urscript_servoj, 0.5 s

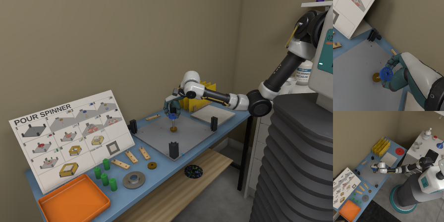R joints 16 13 95 -9 -81 36, 505 -370 115, 0 0 -100, 79 -61 0, 40, tips 15 20 124, 24 74 125, 6 75 125, -10 43 56, -22 42 50. Torso joints 442. Base. Camera 502 528 573, 4 -90 -44, -100 -1 -5
servoj([0.2727, 0.2328, 1.6558, -0.1543, -1.4091, 0.6346])
rq_move(149)
set_thumb([0.015, 0.020, 0.124])
set_index([0.024, 0.074, 0.125])
set_middle([0.006, 0.075, 0.125])
set_ring([-0.010, 0.043, 0.056])
set_little([-0.022, 0.042, 0.050])
set_torso([0.442])
set_base([0.000, 0.000, 0.0000])

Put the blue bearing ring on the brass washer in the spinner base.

servoj([0.2442, 0.2104, 1.5520, -0.1831, -1.2802, 0.6629])
rq_move(189)
set_thumb([0.016, 0.037, 0.121])
set_index([0.022, 0.066, 0.124])
set_middle([0.006, 0.066, 0.123])
set_little([-0.021, 0.042, 0.050])
set_base([0.000, 0.000, -0.0001])
